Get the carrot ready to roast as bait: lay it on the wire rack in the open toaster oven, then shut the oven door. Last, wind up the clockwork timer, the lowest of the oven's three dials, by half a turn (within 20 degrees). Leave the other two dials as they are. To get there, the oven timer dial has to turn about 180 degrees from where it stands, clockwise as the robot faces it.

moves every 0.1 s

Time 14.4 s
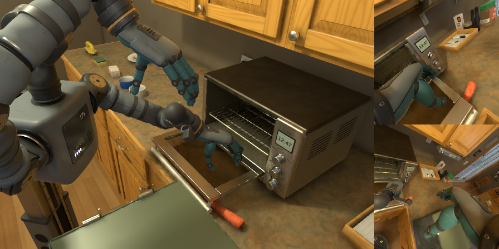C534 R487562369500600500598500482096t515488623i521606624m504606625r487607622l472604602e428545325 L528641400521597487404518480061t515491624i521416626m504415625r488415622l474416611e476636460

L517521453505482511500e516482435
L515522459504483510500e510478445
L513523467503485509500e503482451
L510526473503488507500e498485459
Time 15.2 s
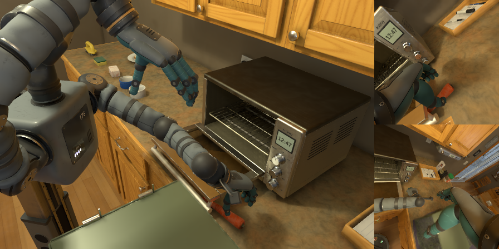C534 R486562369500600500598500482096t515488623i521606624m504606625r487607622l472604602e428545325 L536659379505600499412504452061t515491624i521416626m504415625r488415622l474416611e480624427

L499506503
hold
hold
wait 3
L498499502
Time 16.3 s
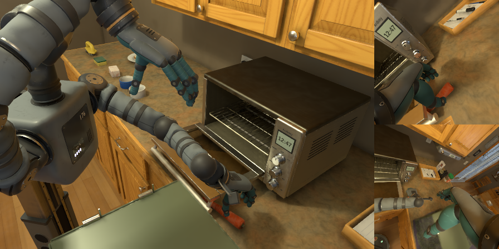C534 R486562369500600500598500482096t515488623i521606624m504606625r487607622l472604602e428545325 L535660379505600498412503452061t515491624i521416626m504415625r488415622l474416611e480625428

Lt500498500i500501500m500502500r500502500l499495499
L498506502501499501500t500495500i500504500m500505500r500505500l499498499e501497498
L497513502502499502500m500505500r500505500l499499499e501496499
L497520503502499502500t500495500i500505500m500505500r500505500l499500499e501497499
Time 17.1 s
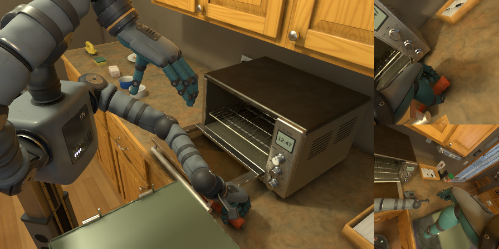C534 R486562369500600500598500482096t515488623i521606624m504606625r487607622l472604602e428545325 L534673381501600502413502450042t515483624i521425626m504425625r488425622l472413609e481625429

L498507502t500496500i500506500m500505500r500505500
Lt500496500i500506500m500505500r500505500
Lt500496500i500506500m500505500r500505500
Lt500496500i500507500m500505500r500505500
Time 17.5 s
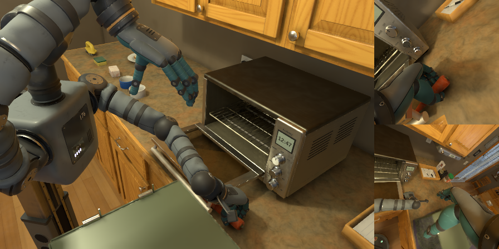C534 R486562369500600500598500482096t515488623i521606624m504606625r487607622l472604602e428545325 L534675381501600502413502450031t515478625i521432626m504432625r488431622l472409609e481625429

Lt500496500i500504500m500505500r500505500
Lt500501500i500501499m500505500r500505500
L499500501m500505500r500505500
Lm500505500r500505500
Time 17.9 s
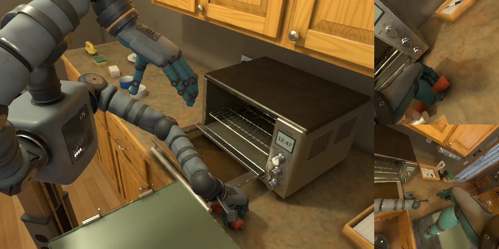C534 R486562369500600500598500482096t515488623i521606624m504606625r487607622l472604602e428545325 L534675381501600502413502450028t515479625i521433625m504438626r488438622l472409609e481625429

Lm500506500r500505500
Lt500494499i500502500m500501499r500502500l501501500
Lt501487497i500505499m500501498r500501500
Lt501481496i500508498m500503498l500501500
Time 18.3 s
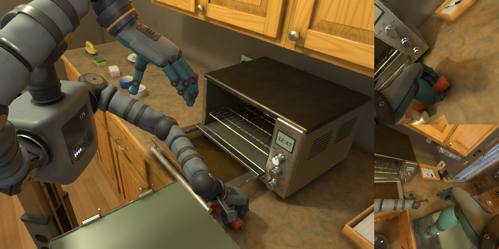C534 R486562369500600500598500482096t515488623i521606624m504606625r487607622l472604602e428545325 L534675381501600502413502451026t515477624i521434625m504439626r488442622l472411609e481625429

Lt501482496i500509498m500505498l500502501
Li499510497m500507497
L499500502r500501500
Ll500499500
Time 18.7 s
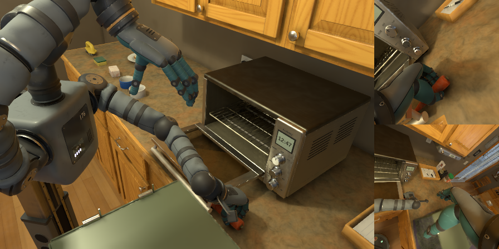C534 R486562369500600500598500482096t515488623i521606624m504606625r487607622l472604602e428545325 L534675381501600502413502451024t515476624i521434625m504439625r488442622l472412610e480626429

hold
hold
L499498500
L501496498501502499500e501494496
L503494493501505498500e503488494
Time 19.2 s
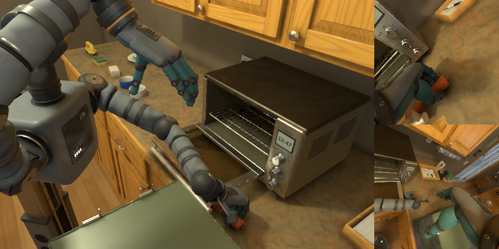C534 R486562369500600500598500482096t515488623i521606624m504606625r487607622l472604602e428545325 L535675380502600503412503452024t515476624i520435625m504439625r488442622l472412610e481625428

L506492489502507497500e502485490
L509492484503510495500e500486484
L512493479503512494500e496489481
L514492476503514493500
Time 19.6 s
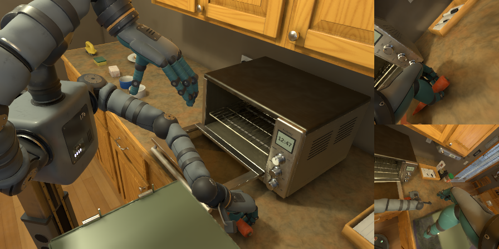C534 R486562369500600500598500482096t515488623i521606624m504606625r487607622l472604602e428545325 L540672372510599507406512467024t515476624i520435625m504439625r488442622l472412610e481619423

L513491477504514493500
L511485482503512494500
L508477487502509495500
L504468494501505497500
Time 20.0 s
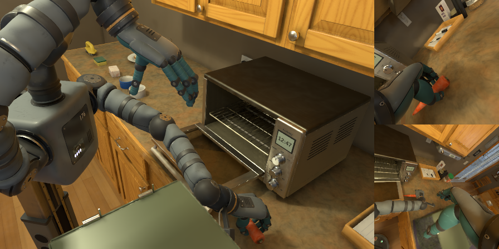C534 R486562369500600500598500482096t515488623i521606624m504606625r487607622l472604602e428545325 L546664364519598509403520484024t515476624i520435625m504439625r488442622l472412610e479615416

L500463500
L497465510501500498500
L495470520502500497500
L493477532503499496500e514491532
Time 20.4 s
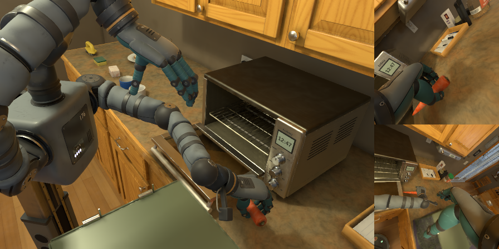C534 R486562369500600500598500482096t515488623i521606624m504606625r487607622l472604602e428545325 L545649370523597511404524485024t515476624i520435625m504439625r488442622l472412610e483609422

L491485541504498495500e513494538
L490490548506498494500e510498543
L490492551506498494500e507499543
L489493552506497494500e504497541
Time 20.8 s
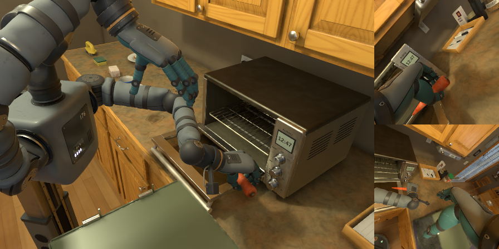C534 R486562369500600500598500482096t515488623i521606624m504606625r487607622l472604602e428545325 L541645390531593519407534484024t515476624i520435625m504439625r488442622l472412610e487608441

L489493552506497493500
L488494552505498493500
L486495552504499493500
L484496551503499492500t500484496
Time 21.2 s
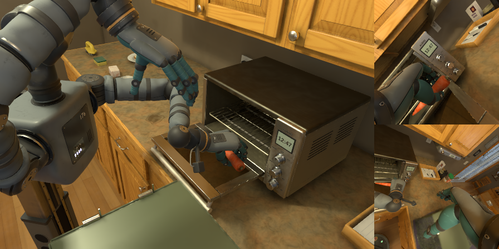C534 R486562369500600500598500482096t515488623i521606624m504606625r487607622l472604602e428545325 L536642413541587526412546485024t515476624i520435625m504439625r488442622l472412610e486607461

L483496550501499492500e486498546
L484497546501499492500
L486497540501500493500
L489498529500500495500r500502499
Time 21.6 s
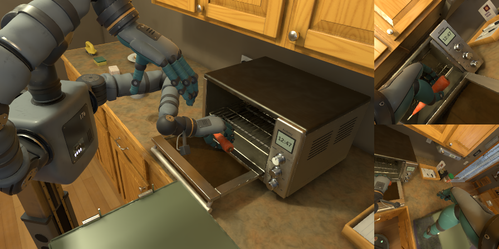C534 R486562370500600500598500482096t515488623i521606624m504606625r487607622l472604602e428545325 L530640432551582527418556486024t515476624i520435625m504439625r488442622l472412610e478607480

L493499518500500497500
L496499508
hold
hold
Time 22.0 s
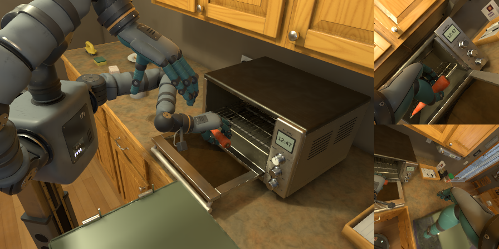C534 R487562370500600500598500482096t515488623i521606624m504606625r487607622l472604602e428545325 L528640435553581527419557486024t515476624i520435625m504439625r488442622l472412610e475607485

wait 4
L499499499
hold
hold
hold
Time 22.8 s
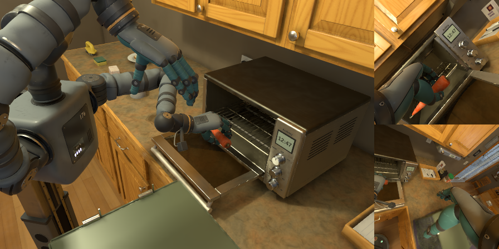C534 R486562370500600500598500482096t515488623i521606624m504606625r487607622l472604602e428545325 L529640435552581527419557486024t515476624i520435625m504439625r488442622l472412610e475607485

L503500502500499499500
L509501506
L517502512501498499500
L524503517501498499500
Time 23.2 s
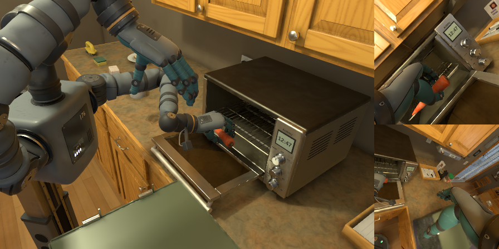C534 R486562370500600500598500482096t515488623i521606624m504606625r487607622l472604602e428545325 L533640438553580528420558484024t515476624i520435625m504439625r488443621l472412610e474607486

L528503520501498499500e496496506
L529502521501498498500
L528501519500498498500
L526501518
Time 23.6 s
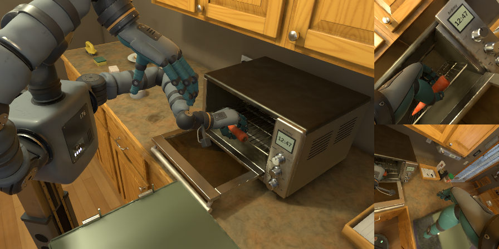C534 R486562370500600500598500482096t515488623i521606624m504606625r487607622l472604602e428545325 L546642447553579531422560482024t515476624i520435625m504439625r488443621l472412610e473606488

L525501517
L522501516
L518502513
L514503509
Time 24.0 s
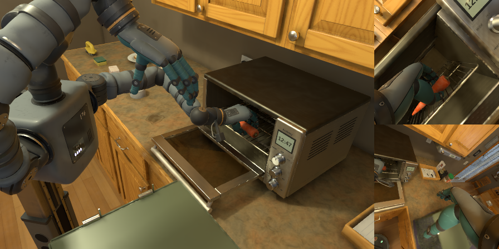C534 R486562370500600500598500482096t515488623i521606624m504606625r487607622l472604602e428545325 L557643455553579531422560482024t515476624i520435625m504439625r488443621l472412610e472606489

L508503505
L504503502
L501503501
L500502500
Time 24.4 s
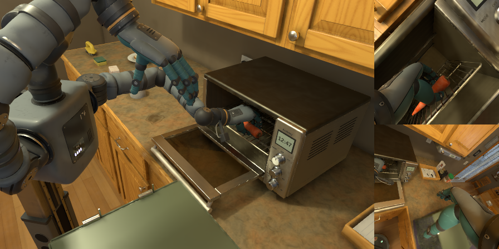C534 R486562370500600500598500482096t515488623i521606624m504606625r487607622l472604602e428545325 L560645456553579531422560482024t515476624i520435625m504439625r488442622l472412610e472607489

hold
hold
hold
L499500500500499500500t500492499i500505499m500503499r500501500
Lt501500500i500501500m500501500r500501500l500499500
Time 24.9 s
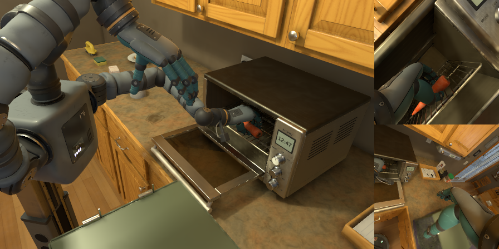C534 R486562370500600500598500482096t515488623i521606624m504606625r487607622l472604602e428545325 L560645456553579531422560482024t515476624i520434625m504439625r488442622l472412610e472607489

L499499500t500501500i500499500m500499500r500499500
L498498500t500502500i500498500m500498500r500498500l500498499
L498497499t500502500i500498500m500498500r500497500l500498499
L498495499t500503500i500498500m500498500r500497500
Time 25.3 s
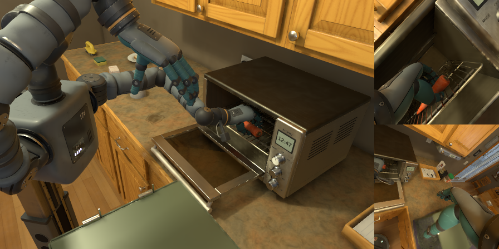C534 R487562370500600500598500482096t515488623i521606624m504606625r487607622l472604602e428545325 L560644457553579531422560481029t515478624i520432626m503436626r488440622l472410609e472607489

L496493497t500509500i500492500m500488500r500488500l500494498
L492492496t500513500i500487500m500482500r500482500l501490496e500494501
L486492491t500516500i500483500m500481500r500477500l500488494
L479494486501500500500t500517500i500483500m501482499r500483501
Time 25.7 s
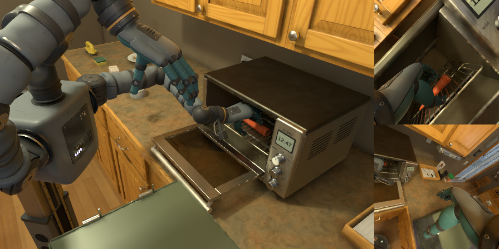C534 R486562370500600500598500482096t515488623i521606624m504606625r487607622l472604602e428545325 L557642455553579531422560481057t515491624i520418626m503419626r488422622l472400605e472605489

L471497480t500517500i501483500m501482499r500479500
L465499475500501500500t500516499i500486500m500482500r500483499
L462500471499502499500t500510498i500490499m500486500r500484499
L462500469499504498500i500493499e507503490
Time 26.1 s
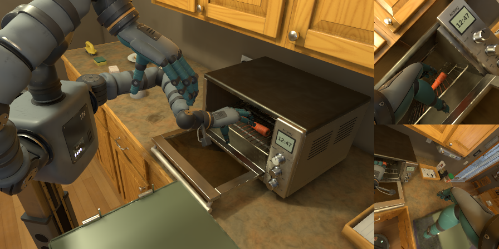C534 R486562370500600500598500482096t515488623i521606624m504606625r487607622l472604602e428545325 L543641444555578530422561483096t515511623i521398625m504397626r487398622l472399604e473607488

L463500464498507496500r500495500e508505489
L464500460497510494500e509509485
L465502457497512493500e511510481
L465501457496513492500i500499500e511511479
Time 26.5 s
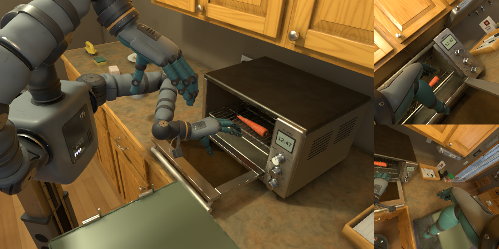C534 R486562370500600500598500482096t515488623i521606624m504606625r487607622l472604602e428545325 L528641427565574519426567491096t515512623i521395624m504394625r487393622l472399604e477610482

L465501456496514492500e511513476
L466501457496514492500e510515472
L466501457496513492500e510516469
L467503459497513492500e504525471
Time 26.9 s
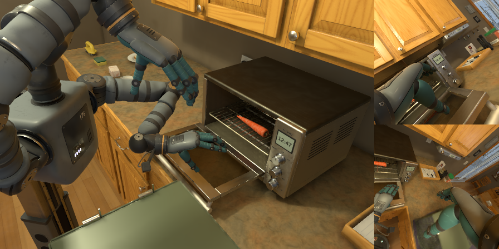C534 R486562370500600500598500482096t515488623i521606624m504606625r487607622l472604602e428545325 L514641407576565500435576501096t515512623i521394624m504394625r487393622l472399604e482616470

L472508466497512493500e496532481
L478514476497510494500e490533491
L486522487498508496500e486530502
L492529495498506497500e482529510
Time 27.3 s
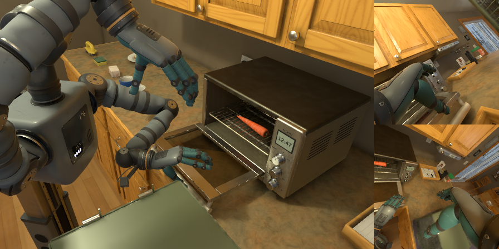C534 R486562369500600500598500482096t515488623i521606624m504606625r487607622l472604602e428545325 L505647395580558486442581508096t515512623i521394624m504394625r487393622l472399604e478630464

L495531500498504497500e479527514
L495530501499504498500e479523514
L496523501499503498500e484516510
L497514500499502499500e491509506
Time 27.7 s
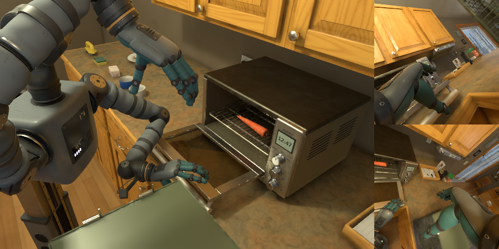C534 R486562370500600500598500482096t515488623i521606624m504606625r487607622l472604602e428545325 L503659394581555480446584509096t515512623i521394624m504394625r487393622l472399604e470640469

L499506500
L499502500500501500500
hold
hold
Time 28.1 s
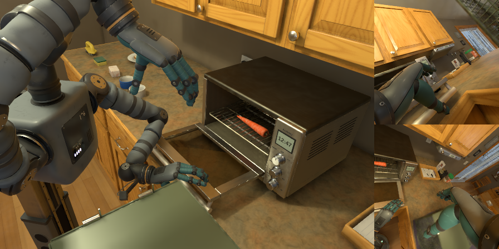C534 R486562369500600500598500482096t515488623i521606624m504606625r487607622l472604602e428545325 L503661394581554479446584510096t515512623i521394624m504394625r487393622l472399604e469641470

hold
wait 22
Ll500498499
L500500500
L504501500
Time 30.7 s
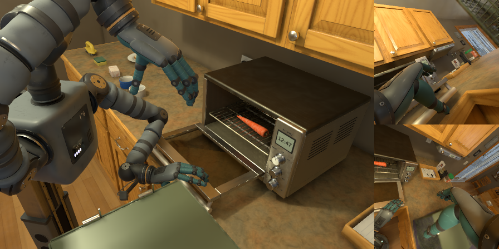C534 R486562369500600500598500482096t515488623i521606624m504606625r487607622l472604602e428545325 L503661394581554479446584510096t515512623i521394624m504394625r487393622l472396602e469641470

L508503499
L512506498
L514507496
L514505495
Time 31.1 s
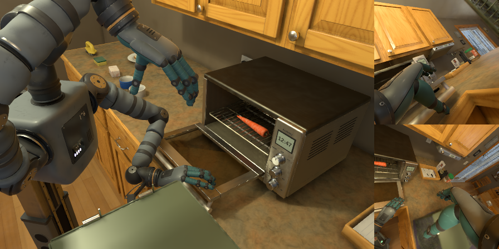C534 R486562369500600500598500482096t515488623i521606624m504606625r487607622l472604602e428545325 L509664393581554479446584510096t515512623i521394624m504394625r487393622l472396602e469641470

L512502494
L511501494
L510500494
L510499494
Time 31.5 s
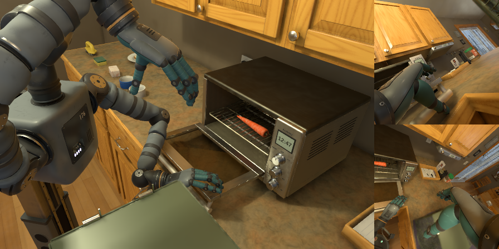C534 R486562369500600500598500482096t515488623i521606624m504606625r487607622l472604602e428545325 L515664390581554479446584510096t515512623i521394624m504394625r487393622l472396602e470640468

L510497494501500501500e506495493
L509494495502499502500e507493495
L508490497503499502500e507492497
L506480498504500502500e508488500
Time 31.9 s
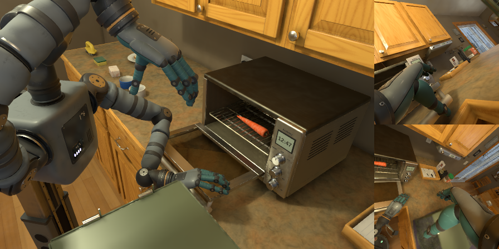C534 R486562369500600500598500482096t515488623i521606624m504606625r487607622l472604602e428545325 L518662388579558481443581513096t517517621i521394624m504394625r487393622l472396602e473638465

L506471499505500503500t498495502e510484502
L508463501506500504500t497492503e512478503
L510458503507500504500t496490503e513474504
L514454507509500504500t495486505e513468506
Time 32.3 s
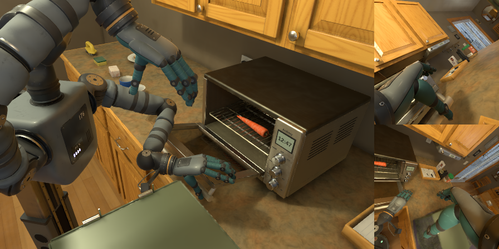C534 R486562369500600500598500482096t515488623i521606624m504606625r487607622l472604602e428545325 L521646388574565486437575520096t520522619i521394624m504394625r487393622l472396602e478630466

L518453510510500504500t493483506
L523453514508501504500t490481506
L529456518507501504500t488480506
L533460521506501504500t487482504e501465517
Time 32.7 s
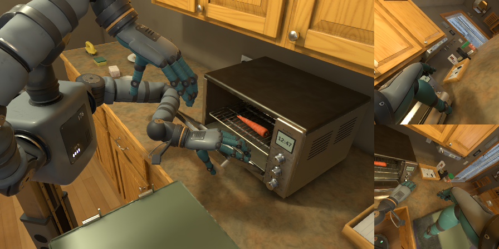C534 R486562369500600500598500482096t515488623i521606624m504606625r487607622l472604602e428545325 L529627392568573493431566529096t520513623i521394624m504394625r487393622l472396602e481615470

L533464522504501504500t488486503
L534469523504502504500t487487502
L535473525504501503500t485486502
L535478526503501502500t483483503
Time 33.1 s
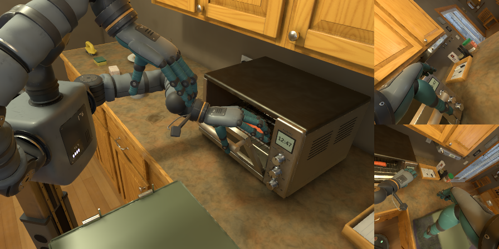C534 R486562369500600500598500482096t515488623i521606624m504606625r487607622l472604602e428545325 L541614400562579496427559533096t515509624i521394624m504394625r487393622l472396602e481604476

L533483526503501502500t481482503
L523487518503503502500
L518489514503501501500t496497500
L514492510502501501500t500502500
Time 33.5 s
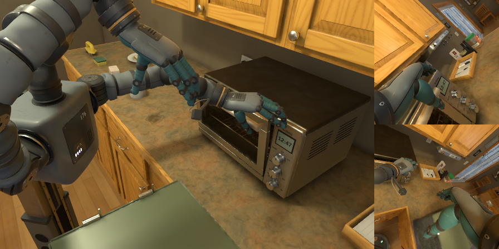C534 R487562370500600500598500482096t515488623i521606624m504606625r487607622l472604602e428545325 L552610408558581498425555536091t505500625i521394624m504394625r487393622l472396602e480600479

R497499500 L511493508501501501500t503506499
L510495508501501501500t504507499
R499500500 L509497507501501501500t506507499
L506498505t506507499
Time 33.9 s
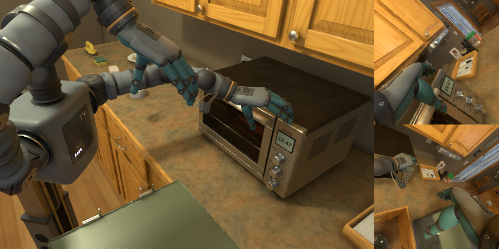C534 R486562370500600500598500482096t515488623i521606624m504606625r487607622l472604602e428545325 L557608411557582498424553538096t511508624i521394624m504394625r487393622l472396602e479598479

L502498502501500501500t505505499e500494499
L495498500503500500500e501494498
L487498498506501500500
L477499495509501499500
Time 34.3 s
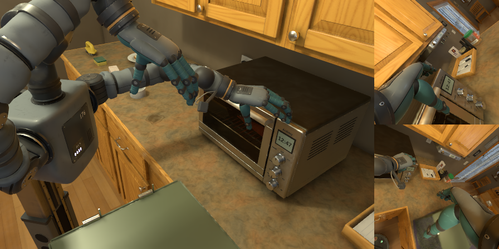C534 R486562370500600500598500482096t515488623i521606624m504606625r487607622l472604602e428545324 L555607411556583501424551541096t515512623i521394624m504394625r487393622l472396602e479596479

L469500493513501499500
L465500493516502499500
L465502493517502499500
L468506493517502499500
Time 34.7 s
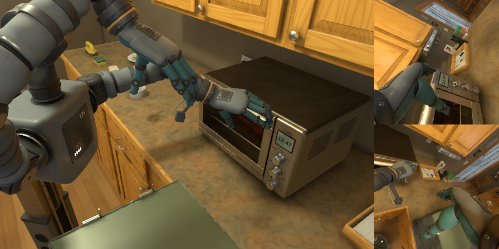C534 R486562370500600500598500482096t515488623i521606624m504606625r487607622l472604602e428545324 L540608409558579520427540555096t515512623i521394624m504394625r487393622l472396602e480593478

L472509494517502500500e504490488
L477511495516501500500e504490487
L481511496515501499500
L485509497511501499500
